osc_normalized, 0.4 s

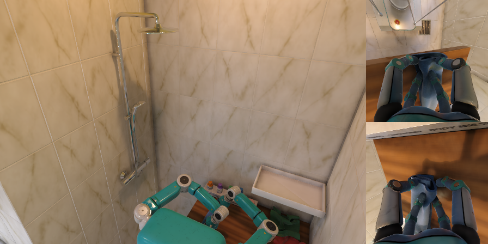R 491 -45 33, 0 42 -91, -70 -64 -30, 36, tips 0 -31 123, 32 0 123, 0 18 126, -11 0 124. L 298 -32 30, 1 40 -91, -70 65 28, 36, tips 0 31 123, 31 0 124, 0 -18 127, -10 0 124. Base. Camera -615 -357 1357, 77 42 -49, 47 -88 0

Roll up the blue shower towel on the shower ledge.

[0.000, -0.007, 0.002, 0.000, 0.000, 0.000, -0.22, 0.000, -0.091, 0.000, 0.090, 0.000, 0.000, 0.000, 0.160, -0.004, -0.196, 0.000, -0.017, -0.001, -0.012, 0.002, 0.000, 0.000, 0.000, -0.23, 0.000, 0.095, 0.000, 0.102, 0.000, 0.005, 0.000, -0.170, -0.008, -0.255, 0.000, -0.045, 0.000, 0.000, 0.000]
